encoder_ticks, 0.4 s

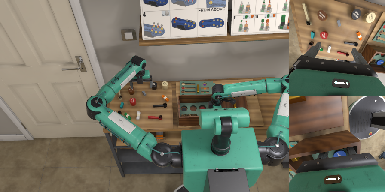R joints 93 29 -106 113 -89 75 -5, 470 -69 57, -8 1 -100, -100 2 8, 53. L joints 111 55 -112 93 102 -85 35, 617 370 191, 0 0 -100, 0 -100 0, 106. Torso joints 588. Base. Camera -534 214 1637, 59 8 -80, 1 -100 -9
3107,2374,837,3336,1039,2905,1987,53,3311,2676,776,3109,3203,1081,2450,106,588,0,0,2048

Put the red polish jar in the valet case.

3168,2383,869,3352,1109,2941,1982,53,3259,2723,742,3092,3164,1147,2382,64,587,0,0,2048
